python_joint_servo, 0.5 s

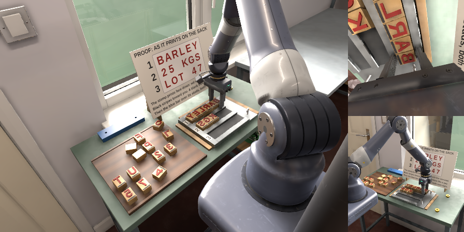R joints 32 59 81 0 40 -122, 479 -258 35, 0 0 -100, 100 1 0, 49. Torso joints 507. Base. Camera -56 364 621, 63 -46 -63, -64 -77 -8
arm.servo_j([0.555, 1.031, 1.410, 0.005, 0.696, -2.136])
arm.gripper.move(0.049)
torso.move(0.507)
base.move(0.000, 0.000, 0.000)

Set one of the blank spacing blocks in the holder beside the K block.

arm.servo_j([0.446, 0.905, 1.514, -0.007, 0.716, -2.156])
